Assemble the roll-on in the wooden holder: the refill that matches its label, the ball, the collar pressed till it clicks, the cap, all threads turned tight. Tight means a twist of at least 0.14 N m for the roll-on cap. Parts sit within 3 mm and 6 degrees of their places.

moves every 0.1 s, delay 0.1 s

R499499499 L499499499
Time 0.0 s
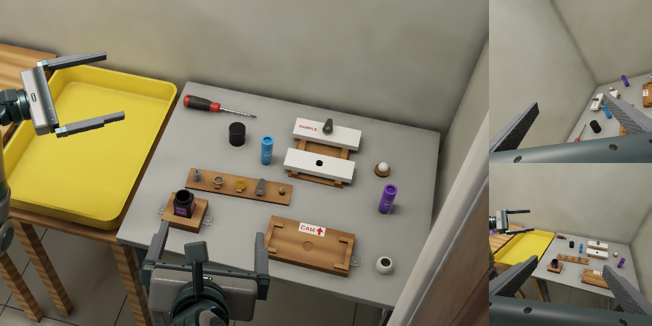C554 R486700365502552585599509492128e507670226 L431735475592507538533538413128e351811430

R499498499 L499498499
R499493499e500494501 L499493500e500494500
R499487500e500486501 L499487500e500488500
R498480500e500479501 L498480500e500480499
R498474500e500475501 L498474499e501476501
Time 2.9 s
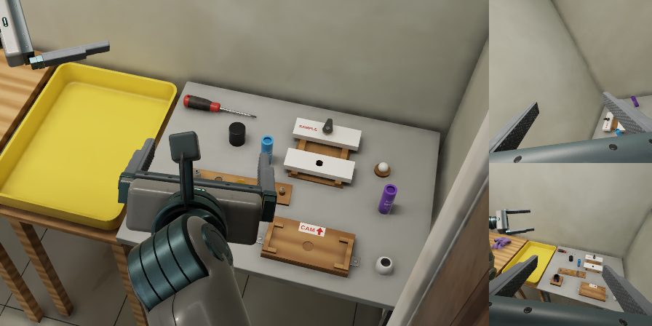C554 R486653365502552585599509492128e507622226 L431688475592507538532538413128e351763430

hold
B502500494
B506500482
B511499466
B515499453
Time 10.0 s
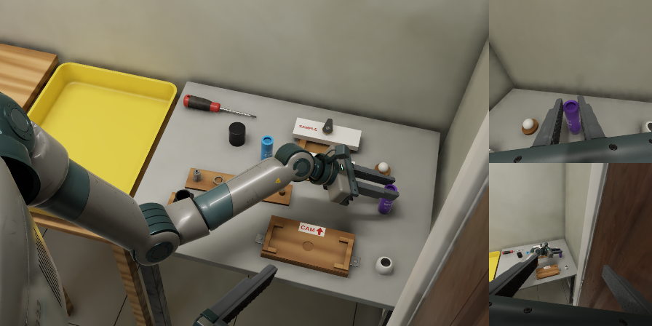C554 R519653313547552571579509440128e462622184 L585795452589546507507500400029e450770406

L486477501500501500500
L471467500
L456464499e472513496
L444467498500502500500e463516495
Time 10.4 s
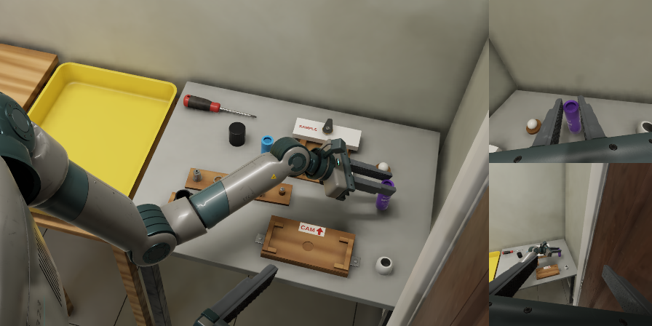C554 R519653313547552571579509440128e462622184 L581789452589546506507500400030e448771406

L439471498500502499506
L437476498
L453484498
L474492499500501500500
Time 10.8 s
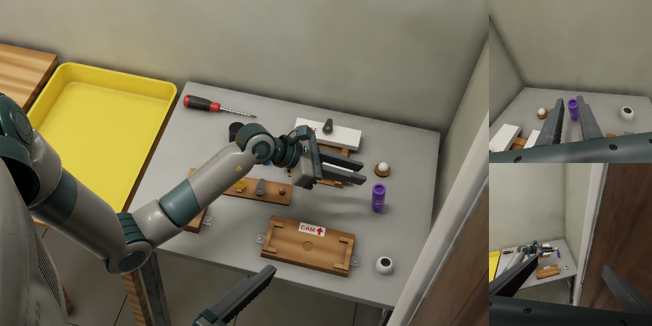C554 R518653313547552571580509440128e462622184 L561779451589545505506500400026e434777404

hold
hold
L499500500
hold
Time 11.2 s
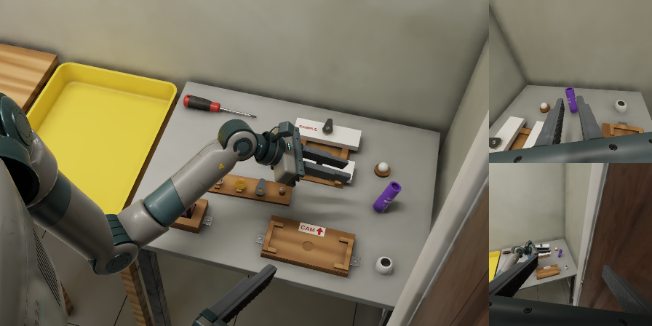C554 R519653313547552571579509440128e462622184 L555777451589546505505500400026e429778405

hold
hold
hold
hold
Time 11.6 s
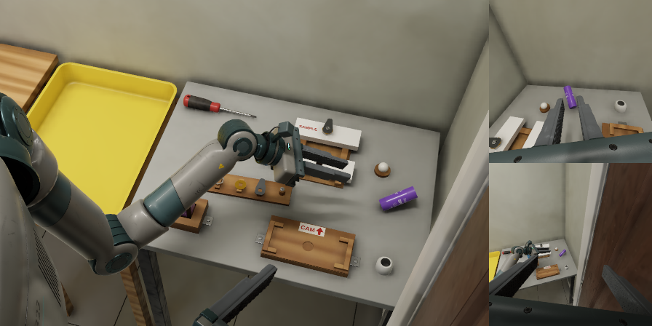C554 R518653313547552571579509440128e462622184 L555777451589546504505500400026e429778405

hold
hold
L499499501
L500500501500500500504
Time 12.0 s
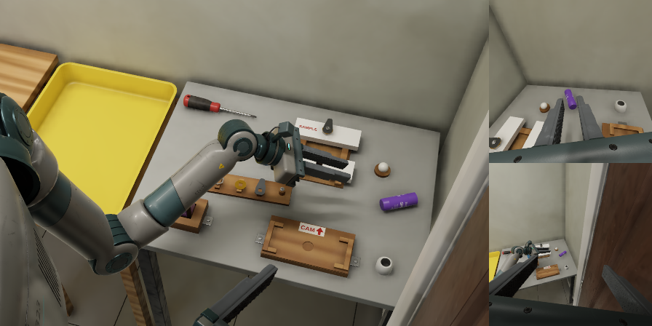C554 R519653313547552571579509440128e462622184 L555777451589546504505500400026e429778405

L508504502500499501500
L518511502500497503510
L531520503499495506500
L540528504499494508508
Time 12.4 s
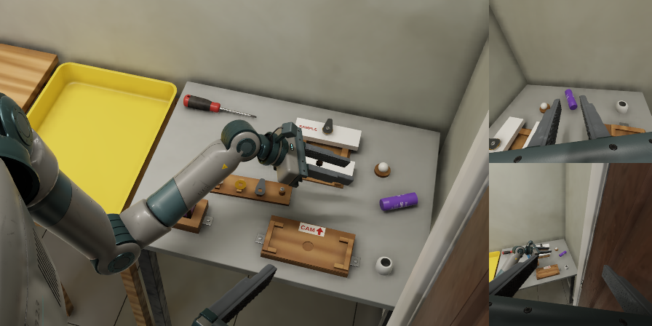C554 R518653313547552571579509440128e462622184 L559780451588547506507500400038e434777404

L538528504499494508500
L531525503499494506500
L524520503500495505500e519491509
L522517502500496504507e504491542
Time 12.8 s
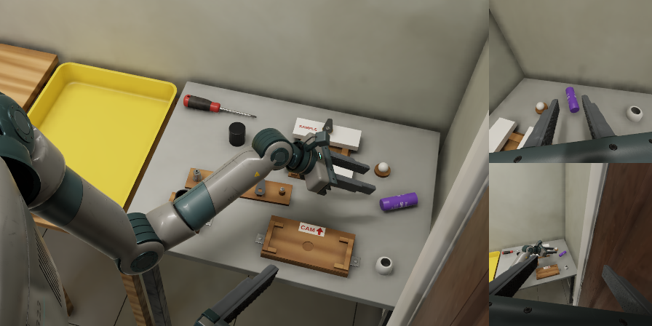C554 R519653313547552571579509440128e462622184 L572789452583555511513500401046e445773403

L521516503500496504500e493485575
R498499502 L519518503499497504500e492476592
L517520502498497504500e499466591
L515521503498497504500e509459580
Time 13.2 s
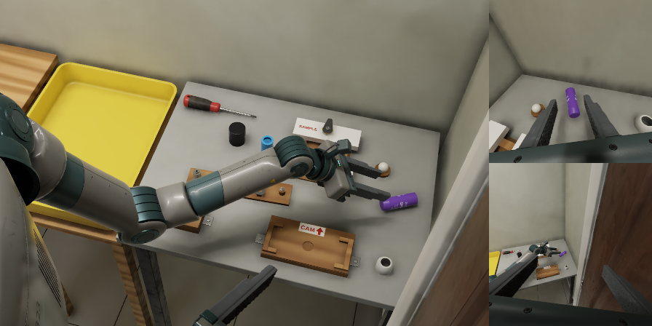C554 R518653313547552571579509440128e462622184 L580795453580559515518501402053e444767429

L514521503498497504503e517459560
L514520504498497504500e523466536
L514518503498497504500e525476515
L510512502e520486504
